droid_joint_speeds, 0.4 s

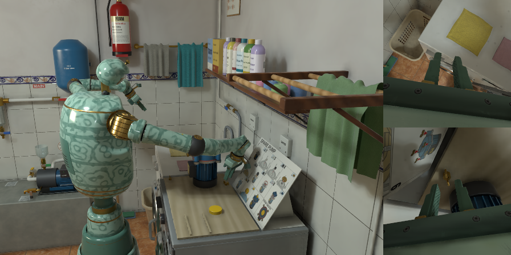R joints 74 32 -73 44 125 -102 -69, 578 -287 63, -12 32 -94, -94 -34 0, 28. L joints 47 106 -38 122 104 -60 -139, 432 457 296, 61 -4 -79, -6 -100 1, 22. Torso joints 374. Base. Camera -395 -1540 797, 49 82 -28, 86 -52 0

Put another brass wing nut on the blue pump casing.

[-0.13, -0.09, 0.02, -0.10, -0.12, 0.17, -0.11, 0.74, 0.00, 0.00, 0.00, 0.00, 0.00, 0.00, 0.00, 0.80, 0.000, 0.000, 0.000, 0.000]
